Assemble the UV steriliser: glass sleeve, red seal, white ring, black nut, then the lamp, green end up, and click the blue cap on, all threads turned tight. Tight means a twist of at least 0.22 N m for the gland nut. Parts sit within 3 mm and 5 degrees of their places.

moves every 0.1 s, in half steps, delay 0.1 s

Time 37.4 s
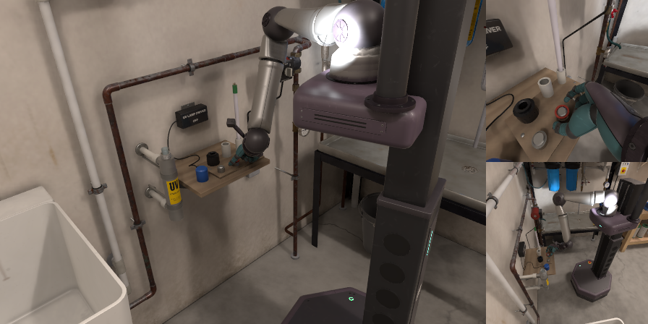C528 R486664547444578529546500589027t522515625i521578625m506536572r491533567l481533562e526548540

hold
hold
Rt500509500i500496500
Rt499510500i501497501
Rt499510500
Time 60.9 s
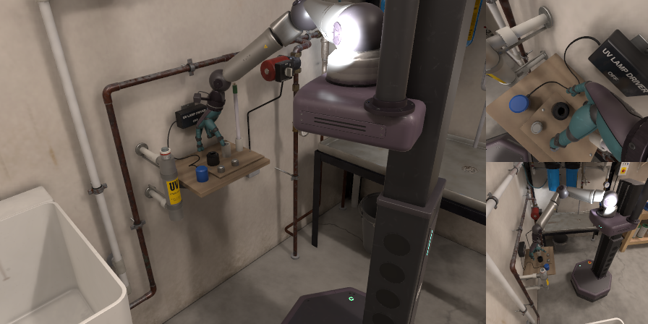C528 R463651553521592466423537552096t515488623i524604625m506606625r490541566l478539560e548543547

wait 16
R500506498t500513501i500491500m500491500
R500512498t500517501i500488500m500488500
R500518498t500516501i500488500m500488500
R502518500t500506500i500488500m500488500
R502518500t500506500i500494500m500489500
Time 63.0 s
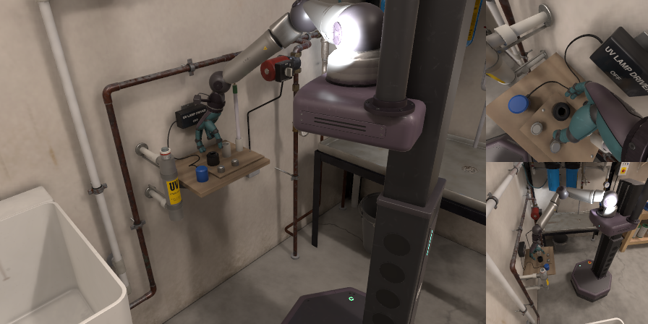C528 R463653553521592466423537552075t515504624i524593625m506595625r490541566l478539560e547544547

R502518500500502500500t500504500i500495500m500495500
R500518498t500503500i500499500m501500500
R500518498t500506500i500496500m500499500r500500499l501500499
R500520498t500501500i500499500m500499500r500500501l501500500
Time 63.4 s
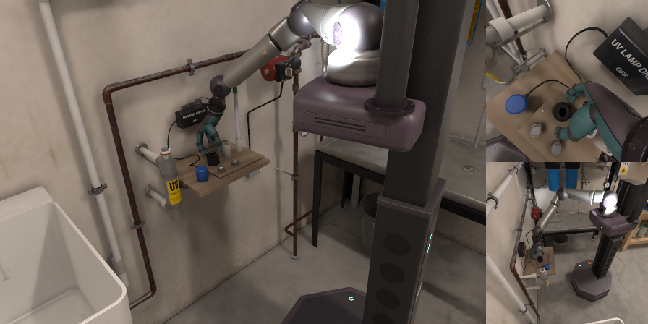C528 R463656553521592466423537553062t515509624i524585625m506587625r490541566l478539560e546547547

R502522500m500497500
R502522500t500498500r500500501
R502518500m500499500
R501512498
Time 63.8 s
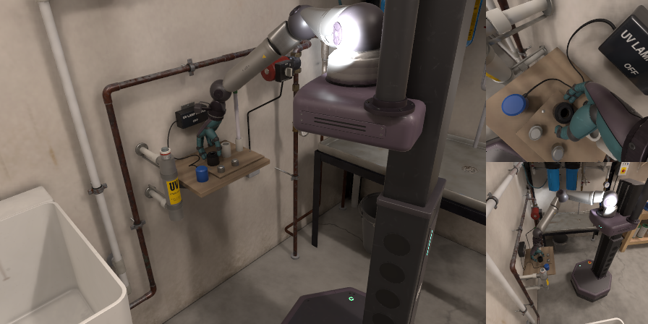C528 R463660553521592466423537553059t515510624i524584625m507585625r490541566l479539560e545550546

R501506498
R501502498
hold
hold
Rt500512500i500488500m500488500
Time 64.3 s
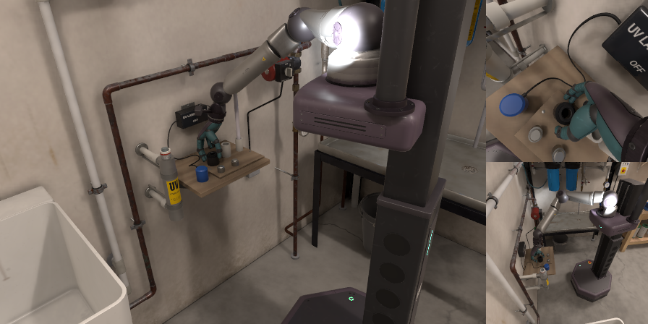C528 R463662553521592466423537553059t515510624i524584625m506584625r490541566l479539560e545551546

hold
Rt500512500i500488500m500488500
Rt500500499i500502500m500501500
Rt500505499i499501500m500500499r500500498l500501498
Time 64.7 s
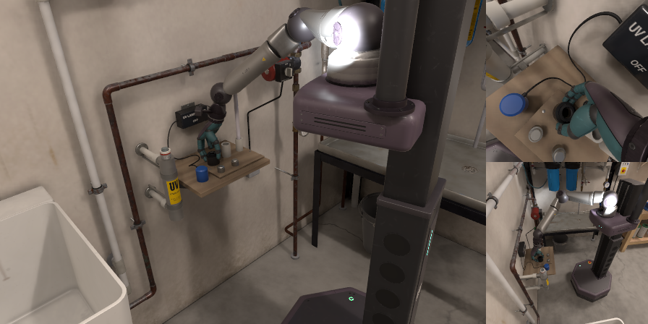C528 R463662553521592466423537553044t515516625i524574626m506576626r490541566l479539560e545551546

Rt501510498i499499499m500498498r500500497l500500497
R502490500i499497499
R502472500t501511499i500493499m500493499r500500497l501500497
R497450495t500509499m500492499r500500497
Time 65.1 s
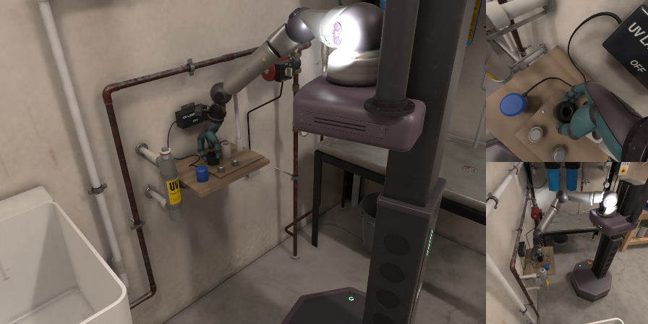C528 R463662553521592466423537553043t515519624i524576625m506577625r490540564l479539557e545551546

R491434488502498500500l501501498
R476424471502494501500t500510499r500500497l500500498
R456420449505492503500l500500498
R441420430505488503500
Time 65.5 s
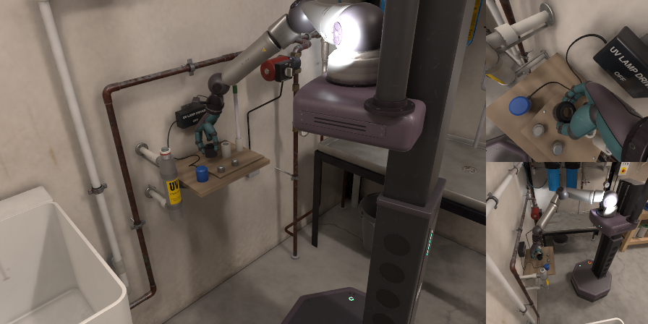C528 R462652551521592467423536552042t515518624i524575625m506576625r490540561l479540555e546543547

R433422420507488502500i499495499r500501497l500501498
R432422418507488504500
R432422418507488504500
R435424421505486505500r499501499l500501499
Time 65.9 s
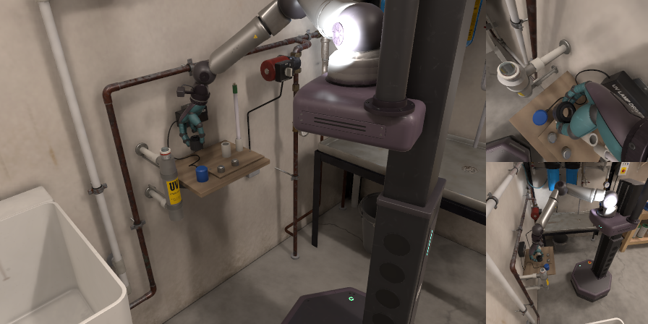C528 R450638539521594472419533548042t515518624i524574625m506575625r491541557l479540552e538532544

R437428423505488503500
R447438435505490503500
R459452452503492503500r500501499
R476472471
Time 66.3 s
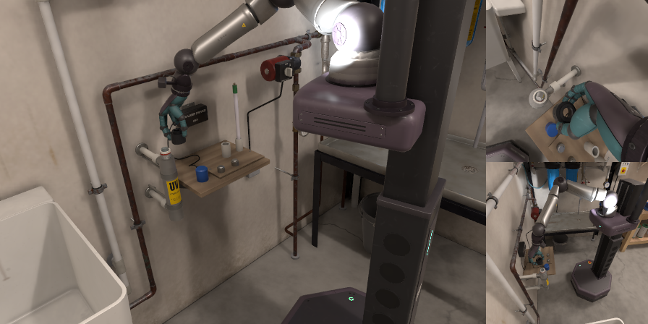C528 R439625526521595477415529543042t515518624i524574625m506575625r490542557l478541551e529524539

R490484486500498502500
hold
hold
hold
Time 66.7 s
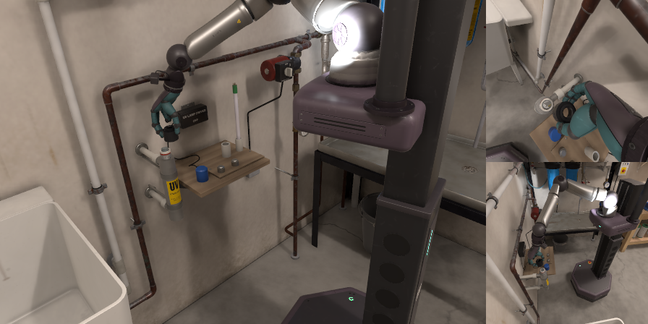C528 R435622522521595479413528541042t515518624i524574625m506575625r490543556l478541551e527522538

hold
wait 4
R494502485
R486504470
R481508457
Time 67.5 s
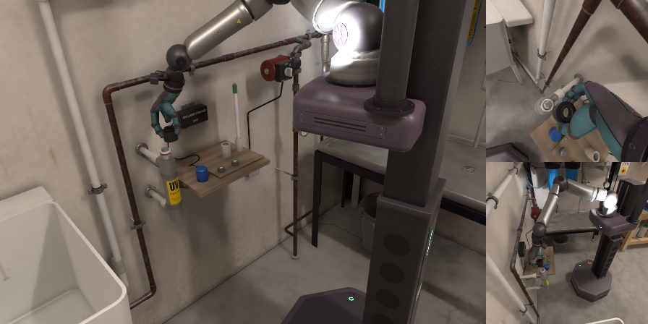C528 R435622521521595478413528541042t515518624i524574625m506575625r490543556l478541551e527522538

R481510455
R485516465
R493522479
R498528490
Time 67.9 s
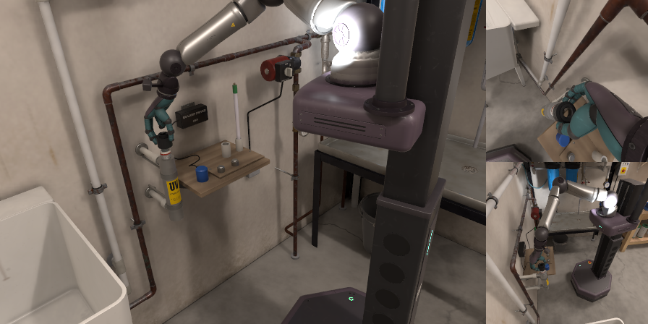C528 R431624514521595479413528541042t515518624i524574625m506575625r490543556l478541551e521523535

R501528498
R502526500
R504524499
R502520500
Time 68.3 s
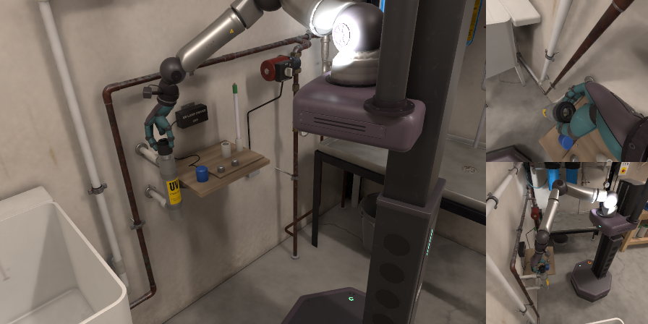C528 R431630513521595478413528541042t515518624i524574625m506575625r490543556l478541551e519526534

R502516500
hold
hold
hold
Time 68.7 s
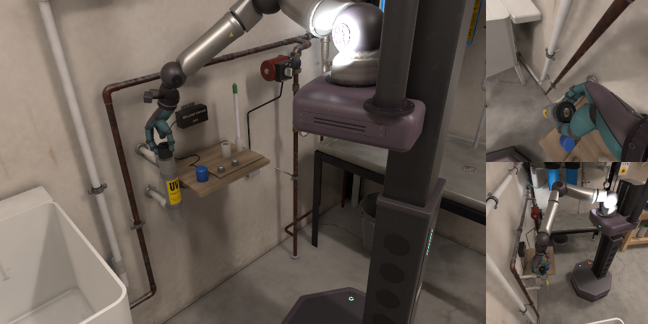C528 R431632513520596479413528541041t515518624i524574625m506575625r490543556l478541551e518528534

R504500501500530500500t501515497i499493499m500492498
R507500502500562500500t501517497
R509500502500594500500
R509500502498614499500
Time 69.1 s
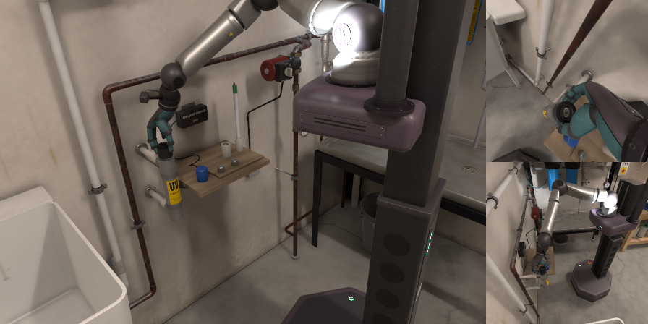C528 R431632513515596474425528560041t515519624i524574625m507575625r490543556l478541551e517525533

R509500502498626499500
R509500502498632499500e454502464
R510500500498634499500
R510500498496636499500
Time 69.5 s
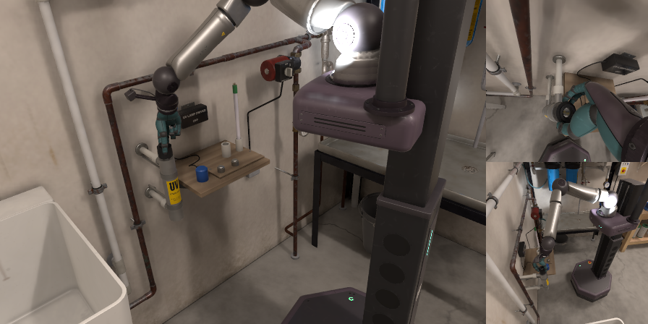C528 R431632513493595470486529595040t515519624i524574625m507575625r490543556l478541551e509521526

R510500498496636501500
R509500496496636501500
R507500494497634503500
R506500492497634503500
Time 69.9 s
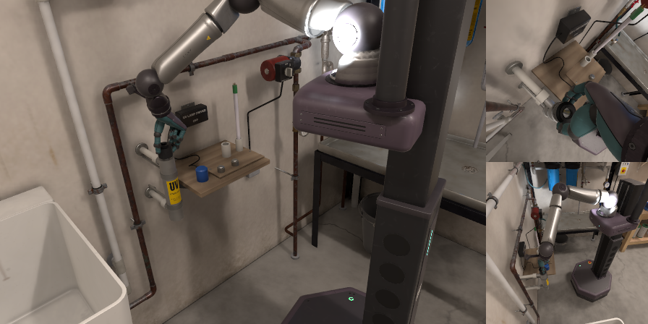C528 R432632513472595484561530573041t514518625i524574625m507575625r490543556l478541551e502525520

R504500493497634505500t503517496
R502500493497634503500
R500498494499634502500
R499498494499634502500
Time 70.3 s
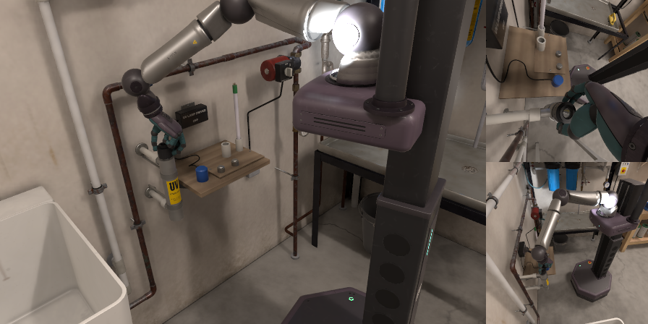C528 R432632513468594510595531505041t514518624i524573625m506575625r490543556l478541551e497531517

R497498495501634504500
R497498497501636504500
R495498497501636504500
R494498500501634504500
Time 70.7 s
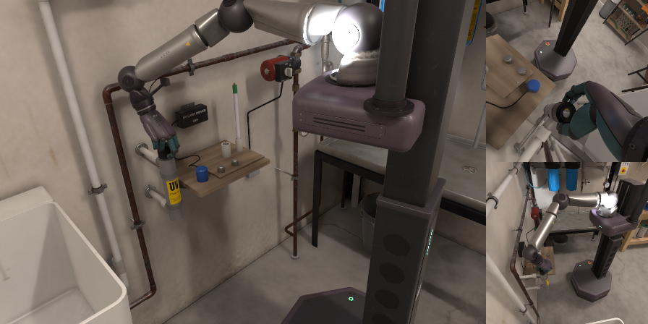C528 R432632512486594530568532434041t514518624i524573625m506575625r490543556l478541551e496536517

R494498501501634504500t504518497
R495498503501634504500
R495498505503636503500
R496498507502636501500
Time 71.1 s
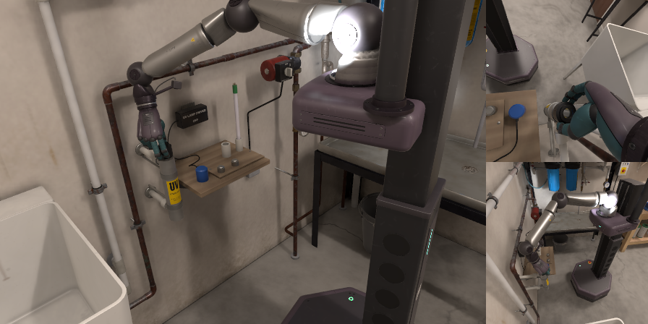C528 R431632512513594531498532405041t514518624i524573625m506575625r490543556l478541551e500537521

R498498509502636501500e539466533
R498498509502632501500e537456526
R500498508502614501500
R502498508502588501500
